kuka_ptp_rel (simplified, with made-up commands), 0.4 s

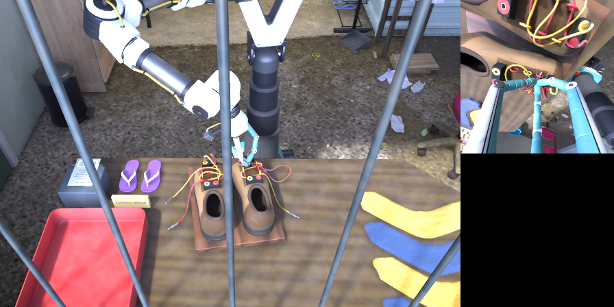R joints 104 54 -122 109 -82 56 57, 458 -154 911, 3 23 -97, -99 14 0, 1, tips 0 -9 199, 4 4 199, -6 4 198. Torso joints 398. Base. Camera 1298 -305 1835, -69 8 -72, 14 99 -2

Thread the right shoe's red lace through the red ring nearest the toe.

PTP_REL {A1 2.43, A2 -15.19, A3 -3.10, A4 -4.07, A5 -2.35, A6 11.23, A7 9.67}
GRIP(0.0)
